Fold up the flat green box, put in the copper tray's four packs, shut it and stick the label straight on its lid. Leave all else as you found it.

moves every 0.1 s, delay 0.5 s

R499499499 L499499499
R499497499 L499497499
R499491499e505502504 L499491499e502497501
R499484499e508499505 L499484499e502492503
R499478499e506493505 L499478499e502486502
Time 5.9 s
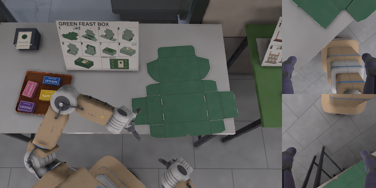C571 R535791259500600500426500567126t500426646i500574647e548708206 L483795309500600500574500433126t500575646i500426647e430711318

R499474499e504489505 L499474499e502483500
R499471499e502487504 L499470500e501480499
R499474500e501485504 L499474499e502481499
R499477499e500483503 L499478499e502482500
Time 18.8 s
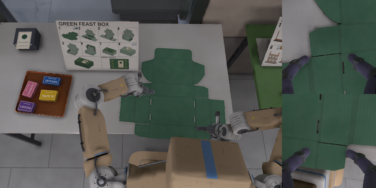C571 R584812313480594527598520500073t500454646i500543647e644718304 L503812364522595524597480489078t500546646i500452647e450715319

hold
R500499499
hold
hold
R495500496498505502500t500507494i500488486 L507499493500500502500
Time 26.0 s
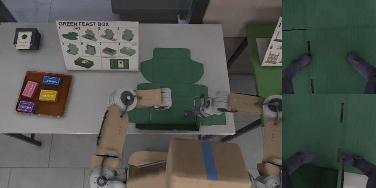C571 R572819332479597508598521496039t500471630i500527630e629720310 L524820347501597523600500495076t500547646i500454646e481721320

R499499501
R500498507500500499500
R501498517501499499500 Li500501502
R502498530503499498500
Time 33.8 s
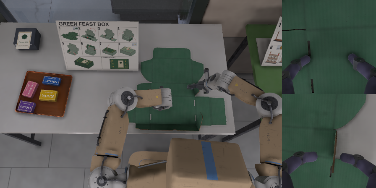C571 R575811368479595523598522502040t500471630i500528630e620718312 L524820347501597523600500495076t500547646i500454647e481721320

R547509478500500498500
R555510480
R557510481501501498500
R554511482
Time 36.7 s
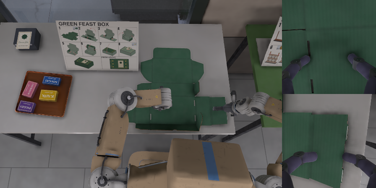C571 R608815339480596521598521501045t500471630i500533633e656717295 L524820347501597523600500495076t500546646i500453646e481721320

R488495499500500504500i500494501
R494497499500500502500i500498502
Ri500505503
Ri500507502
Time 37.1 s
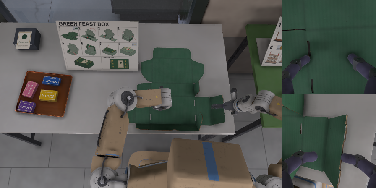C571 R601807340470593520595530504038t500471630i500525627e658715293 L524820347501597523600500495076t500546646i500454646e481721320

Ri500507502
hold
hold
R499499500
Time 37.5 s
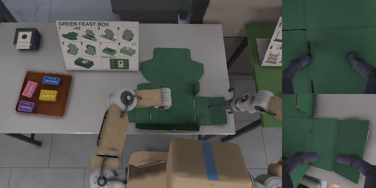C571 R598806340467592521594533504033t500471630i500521629e658715293 L524820347501597523600500495076t500547646i500454646e481721320

hold
hold
hold
R507501499500500498500
R517504499500501496500
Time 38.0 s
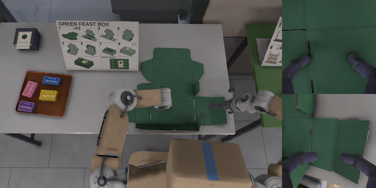C571 R598806340466592521594534504040t500471630i500528631e658715293 L524820347501597523600500495076t500547646i500454646e481721320

R527509499500501494500
R531514499500501494500
R527522499500501497500
R518529499500500502500
R507530498500499503500
R498524499500499502500
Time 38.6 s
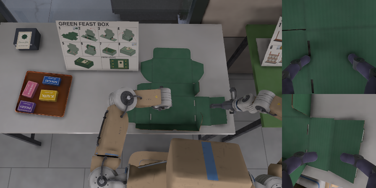C571 R603807340470593521595530503040t500471630i500528631e659715292 L524820347501597523600500495076t500547646i500454646e481721320

R491512500501500501500 Li500506502
R486501500
R484495499500501498500e492496508
R482493500500501496500e486493514
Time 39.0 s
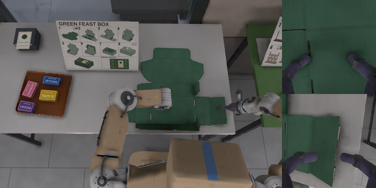C571 R613818340471594520596529503040t500471630i500528631e661722290 L524820347501597523600500495076t500547646i500454646e481721320

R479488502500502491500
R477481503499503488500
R476473504500502489500
R475468503500501492500
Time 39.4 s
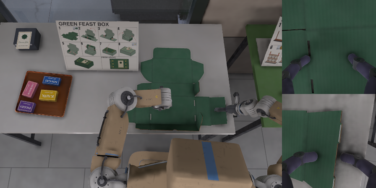C571 R609823340470593521595530503040t500471630i500528631e659724292 L524820347501597523600500495076t500547646i500454647e481721320

R474466501 Li500505501
R472466501500500500500
R469468501500499503500i500498499
R466472500500499506500
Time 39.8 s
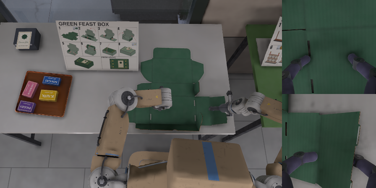C571 R601817341483596521598518500041t500471630i500529631e649717301 L524820347501597523600500495076t500547646i500454647e481720320

R463478499499498509500
R463483499499497512500i500497499
R463490499499497514500i500497499
R465496498499497514500
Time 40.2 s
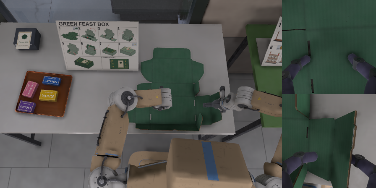C571 R591804341487597522599514500042t500471630i500530631e642710304 L524820347501597523600500495076t500547646i500454647e481720320

R470500498499498511500
R477501499500499508500 Lt500498500
R486501499 Li500506500
hold
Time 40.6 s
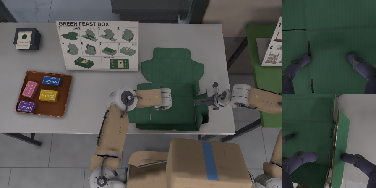C571 R576795342472594520596528503041t500471630i500529630e640709305 L524820347501597523600500495076t500547646i500454647e481720320

Lt500497501
Ri500500501 Li500506501
hold
hold
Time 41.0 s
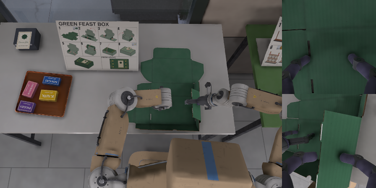C571 R564795341459589519591541505039t500471630i500527630e639713306 L524820347501597523600500495076t500547646i500454647e481721320

R505494499t500494505i500514512
R511486498499500500500t500488513i500523519 Li500506502
R514476498499500496500t500484515i500523516e504477495
R512468499498502491500t500489510i500516508
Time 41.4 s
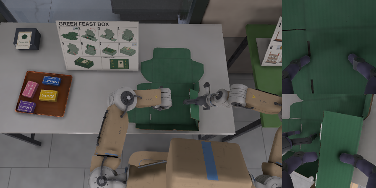C571 R563795341458589519591541505039t500471630i500527630e639713306 L524821347502597523600500495076t500547646i500454646e481721320

R504468500497504488500i500506503
R496472501496508488500i500500501
R489482500493516493500i500496500
R483492500489525500500t500499500i500494500 Li500507502
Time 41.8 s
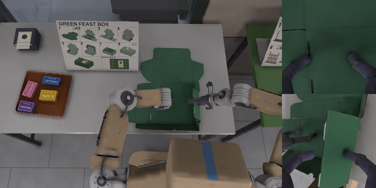C571 R568790341460590518592540505073t500459642i500549647e641709305 L524820347501597523600500495076t500546646i500453646e481721320

R478498500486532504500i500494499 Li500507501
R476501501484535505500i500494498 L498509497499501500500
R477504501484535505500i500494498 L497501496498499499500
R478510500484534504500i500496498 L496489494498495497500
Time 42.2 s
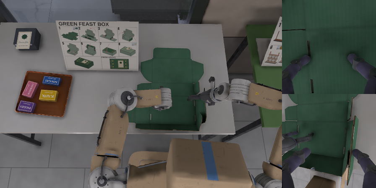C571 R568779341475596516596526490084t500454646i500554650e631698306 L524820347501597523600500495076t500546646i500454647e481721320

R483525499483531501500i500499499 L496468491497489494500t500498500i500505501
R487539499483527499500 L494451489496485493500t500501500i500499500
R491546499485521498500 L491449484495480492500t500502499i500495499
R494548500489515499500 L487455479494476491500i500494499
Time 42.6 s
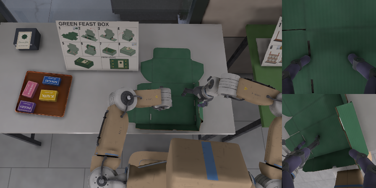C571 R559780341474596506577524440077t500454646i500547648e622701310 L524820347501597522600500496074t500546646i500456647e480720320

R497547500494509499500 L480470470493471491500
R500544499 L475487461492467492500t500501500
R500537498501500500500 L472496456491465492500
R501529498 L472500455491465492500e464505493
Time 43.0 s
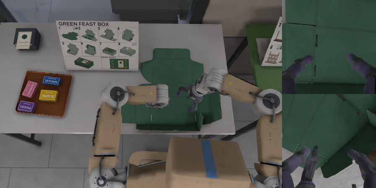C571 R553795342475596492546505412075t500453646i500545647e611713313 L522804342507598518598490518070t500545646i500458647e470711321

R501520499 L473503456491466493500
R501514499 L476506461492470494500
R500511499 L483511473494480496500
R501510499 L492514486496490498500
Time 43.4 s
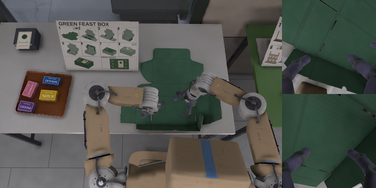C571 R552814342475596488539499408076t500453646i500546647e605725313 L512797328513598513578482560076t500546646i500454647e454709319

R501509498 L498510495
Rt500499500
hold
hold
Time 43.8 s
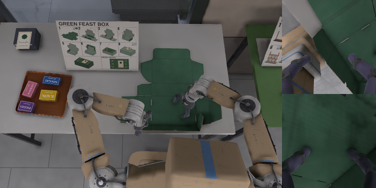C571 R552820342475596489540500408076t500454646i500547646e603730313 L502800313517598509545484588076t500547646i500454647e442713316

Ri500497502
Rt500498501
L502499500
Rt500497501
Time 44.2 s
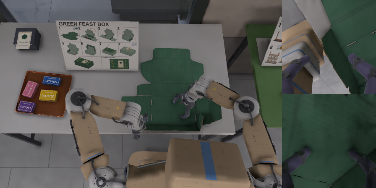C571 R552820342474596489540500408076t500455646i500548646e603730313 L502803311518598508543485589076t500547646i500454647e441715316

Ri500497502
Ri500496502
hold
Rt500497500
Ri500496502 L501503500501500500500t500492494i500512487
Rt500496500 L501510499503500500500t500488489
Ri500496502 L502518499506499500500t500487485i500512486
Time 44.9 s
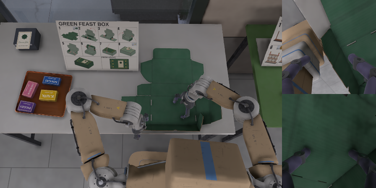C571 R552820342475596489540500408076t500454646i500547646e602730313 L502803312518598508543485589076t500547646i500454647e442715316

Ri500496502 L502523498507499500500t500490490i500503494
L501522503506500499500i500503497
L501518513505500499500t500497500i500499500
R501509498t500497501 L500512525503501499500t500500506i500507497
L500508536501504498500t500507504i500503499
L503503538501509499500t500503499
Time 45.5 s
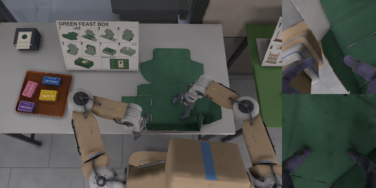C571 R552820342475596488540499408076t500454646i500546646e602730313 L502808312518598513542480588048t500533633i500468632e444722317

L508500533503516501500t500494494i500510497e503494502
L515499526505522503500t500486492i500519492
L520500521507526505500t500487494i500519491
L525501515507528505500t500503500i500492503
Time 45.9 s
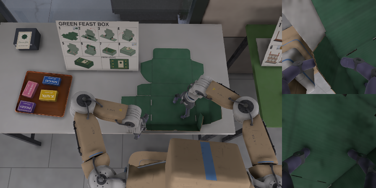C571 R552820342475596488540499408076t500453646i500546647e602730313 L503816320519596518543475587041t500530634i500472630e440727315

Rt500496500 L528501510507528505500t500508503i500483507
L530500504506529505500i500480508
Ri500496502 L532500497506528505500i500487504
L531501489506527505500
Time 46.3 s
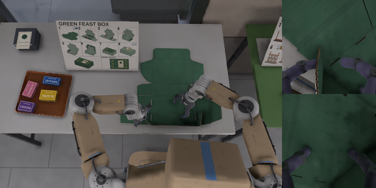C571 R552820342475596488540499408076t500454646i500546647e602730313 L507817333521596517565473572023t500523628i500483626e445725317

L530501482507526505500i500498500
Ri500496501 L526501478506522504500i500502499
L521502476504517503500i500504499
L513501481502511501500i500505499
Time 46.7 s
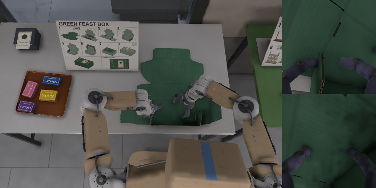C571 R552820342475596488540499408076t500454646i500546647e602730313 L518817337521596517590474536043t500528630i500468632e458724320

L506500491i500506499
L498498501i500507498
L490496510i500507498
L482494515i500506498
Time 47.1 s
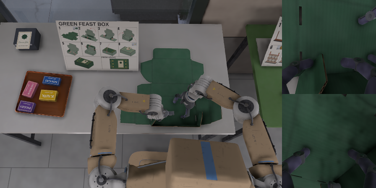C571 R552820342475596488540499408076t500453646i500546647e602730313 L530819329521596518598479501048t500529630i500464633e470724321

L476494516i500505498
L471495513
L471497508i500499500
L473497505i500498501e477492497
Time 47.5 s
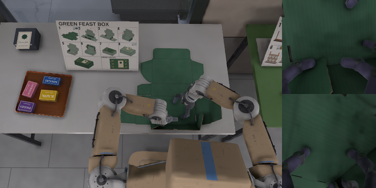C571 R552820342475596488540499408076t500453646i500546646e602730313 L531819327521596518598479494043t500529630i500469632e469724321

L478497502e482492497
Ri500496502 L486497500e488498497
Rt500497500
hold
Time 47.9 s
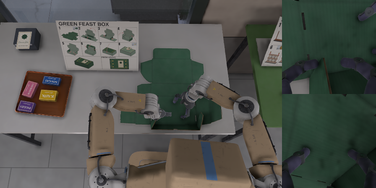C571 R552820342475596488540499408076t500453646i500546646e602730313 L521817333522596518598479494038t500529630i500474629e458722321

hold
hold
Rt500497501 L500500509499500501500
L500501520498500502500
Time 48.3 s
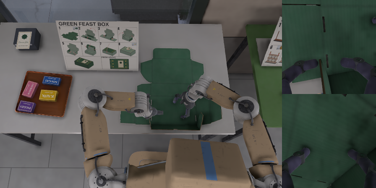C571 R552820342475596488540499408076t500453646i500546646e602729312 L513816334522596518598479494039t500529630i500473630e452720320

Ri500497502 L499502531497500502500
L496503535496499502500
Rt500497500 L486503528498499502500
L474502513500500502500
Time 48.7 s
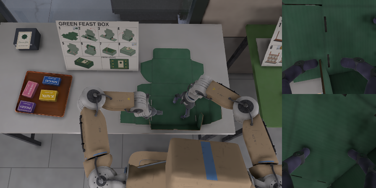C571 R552820342475596488540499408076t500453646i500546646e602729312 L513816334521596518598479494039t500529630i500473630e452720320

Rt500497500 L457500499502500502500
L445500491504500501500
L440500487505499501500
L443500487504499502500
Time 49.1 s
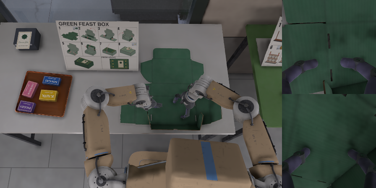C571 R552820342475596488540499408076t500454646i500546647e602729312 L512818348518598513598482496039t500529630i500472630e456720320

L459504490502500502500
L474509494502500502500
L491513497
Ri500496501 L503514498500500502500
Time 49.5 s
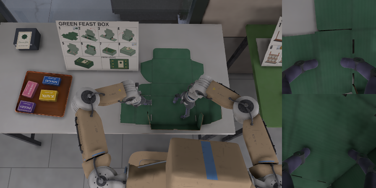C571 R552820342475596488540499408076t500454646i500546647e602729312 L492818347516597516599485495040t500529630i500472630e437719315

Rt500498500 L508509499e511504507
L510502499e509499506
Rt500498501 L509499499
L507499499i500499501
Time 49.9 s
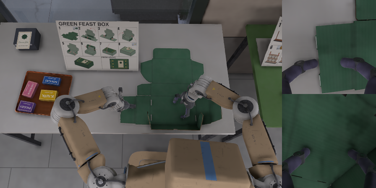C571 R552820342475596488540499408076t500453646i500546647e602729312 L476821344514597520599487495040t500529630i500472630e428721310

hold
Li500502501
Li500503501
Li500504501
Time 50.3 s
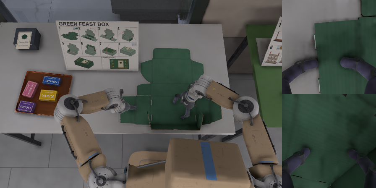C571 R552820342475596488540499408076t500453646i500546646e602730313 L478825344512597520599489495040t500529630i500472630e432721312

L504499500500500499500
L503497500500500498500i500505501
Rt500498500 L503493500i500506501
Ri500495502 L503489500500501497500
L504485500500501496500i500507499
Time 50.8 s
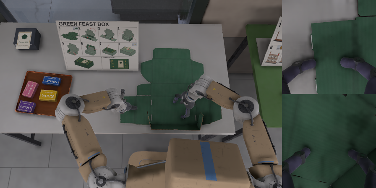C571 R552820342475596489540500408076t500454646i500547646e602730313 L479824344512597520599489495043t500529630i500469630e432721312

L505482500500501495500
L507480500500501494500i500508498
L511478500500502493500i500509497
L515477499500502493500i500510496
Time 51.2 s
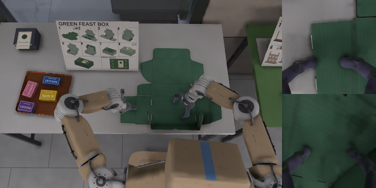C571 R552820342475596488540499408076t500454646i500547646e602730313 L479822344514597520599487495043t500529630i500469633e431720311

L518478499500502492500i500511496
L521481499500502492500i500512496
L522485499500502492500
L520490499500501494500i500511498
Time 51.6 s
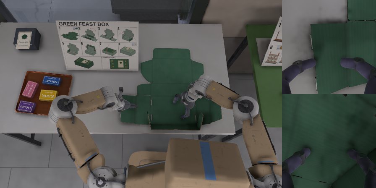C571 R552820342475596488540499408076t500454646i500547646e602730313 L481815344521596519598479494045t500529630i500468633e426717308

Ri500495502 L513495498500500496500
Li500503502
L502499499500500499500i500495503
Li500493503
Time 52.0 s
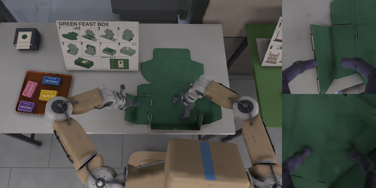C571 R552820342475596488540499408076t500454646i500546647e602730313 L487807344531593519595470491038t500529630i500474628e424714307

Li500493502
L500498499
L494500499500500502500
Ri500495501 L485503500500499504500i500499500
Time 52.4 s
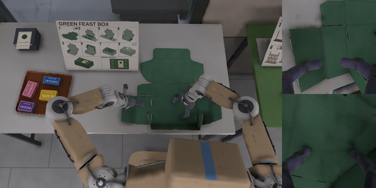C571 R552820342475596488540499408076t500454646i500546647e602730313 L491806343534592519594467491033t500529630i500479629e425715307

L475508500500499505500
Rt500499501 L469513499500499506500
L473521497e491506492
L481528496500500499500
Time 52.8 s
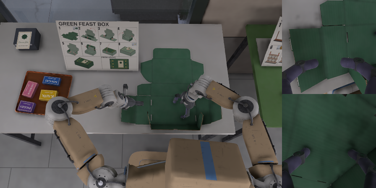C571 R552820342475596488540499408076t500453646i500546647e602730313 L490806343533592519594468491039t500529630i500473631e424715307

L491529496500501497500
L499526497501501497500
L507515499501500498500
L513503499
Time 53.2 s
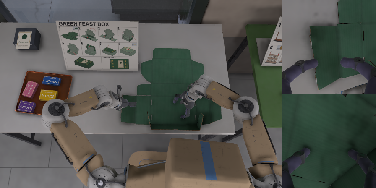C571 R552820342475596488540499408076t500454646i500546646e602730313 L478812343527594519596474492040t500529630i500472631e421716304

Ri500494501 L517496499500500502500
L518495499500499504500
Ri500494502 L521489500500498508500
Rt500498500 L523482501500497512500
